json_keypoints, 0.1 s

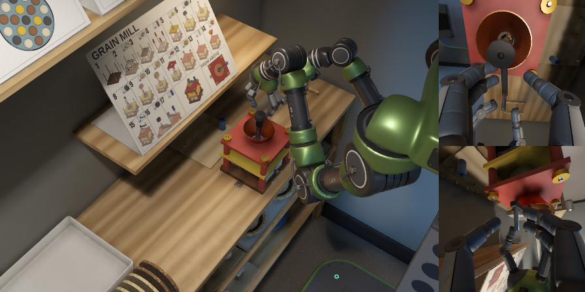R 513 -132 238, 26 72 -64, -94 35 0, 32, tips 0 -25 145, 12 24 146, -12 24 146. L 523 -45 246, -1 0 -100, 100 0 -1, 35, tips 0 26 145, 12 -27 147, -12 -26 147. Base. Camera -57 991 1427, 38 -53 -76, -81 -59 1
{"right": {"points": [481.0, -217.9, 314.6, 536.9, -140.6, 237.5, 488.5, -122.6, 237.6], "thumb": [0.0, -24.8, 145.4], "index": [11.5, 24.0, 146.3], "middle": [-11.5, 23.9, 146.5]}, "left": {"points": [523.6, -45.2, 366.4, 550.2, -44.9, 246.2, 495.0, -44.8, 246.7], "thumb": [0.0, 25.8, 145.1], "index": [11.5, -27.2, 146.7], "middle": [-11.5, -25.8, 146.7]}, "base": [0.0, 0.0, 0.000]}

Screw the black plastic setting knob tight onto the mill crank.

{"right": {"points": [481.1, -217.0, 314.9, 537.0, -139.7, 237.6, 488.6, -121.8, 237.8], "thumb": [0.0, -24.7, 145.5], "index": [11.5, 23.8, 146.4], "middle": [-11.5, 23.8, 146.5]}, "left": {"points": [526.3, 14.5, 366.8, 553.7, 14.5, 246.7, 498.1, 14.6, 246.9], "thumb": [0.0, 26.5, 145.1], "index": [11.5, -25.3, 146.6], "middle": [-11.5, -25.5, 146.7]}, "base": [-0.1, -0.1, -0.001]}
